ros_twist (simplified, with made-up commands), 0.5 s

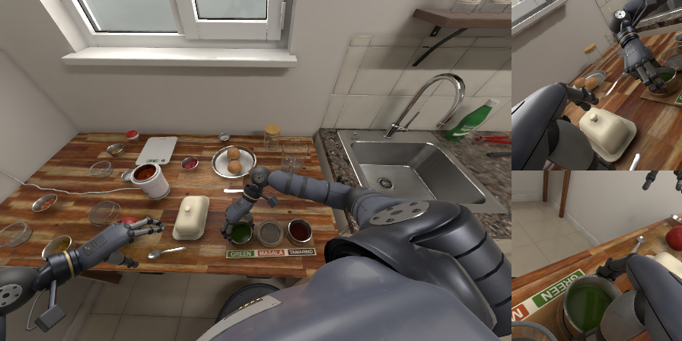R 341 -95 48, -32 11 -94, 1 99 12, 73, tips 16 1 126, 24 89 126, 6 89 125, -10 43 56, -22 42 51. L 389 159 172, 4 -36 -93, -47 82 -34, 95, tips 15 8 124, 24 -102 125, 6 -102 125, -10 -40 66, -21 -39 60. Base. Head -28 50. Camera 118 -37 669, 56 -31 -77, -48 -88 0

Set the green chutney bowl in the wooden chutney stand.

right_twist: {linear: {x: 0.000, y: 0.000, z: 0.000}, angular: {x: 0.00, y: 0.00, z: 0.00}}
right_gripper: {position: 0.088}
right_thumb: {thumb_x: 0.000, thumb_y: -0.035, thumb_z: -0.005}
right_index: {index_x: 0.001, index_y: 0.034, index_z: 0.000}
right_middle: {middle_x: 0.000, middle_y: 0.031, middle_z: 0.000}
right_ring: {ring_x: 0.000, ring_y: -0.003, ring_z: 0.004}
right_little: {little_x: 0.000, little_y: 0.000, little_z: 0.000}
left_twist: {linear: {x: 0.000, y: 0.000, z: 0.000}, angular: {x: 0.00, y: 0.00, z: 0.00}}
left_gripper: {position: 0.095}
left_thumb: {thumb_x: 0.000, thumb_y: 0.000, thumb_z: 0.000}
left_index: {index_x: 0.000, index_y: 0.000, index_z: 0.000}
left_middle: {middle_x: 0.000, middle_y: 0.000, middle_z: 0.000}
left_ring: {ring_x: 0.000, ring_y: 0.000, ring_z: 0.000}
left_little: {little_x: 0.000, little_y: 0.000, little_z: 0.000}
cmd_vel: {linear: {x: 0.000, y: 0.000}, angular: {z: 0.000}}
head: {pan: 0.00, tilt: 0.00}
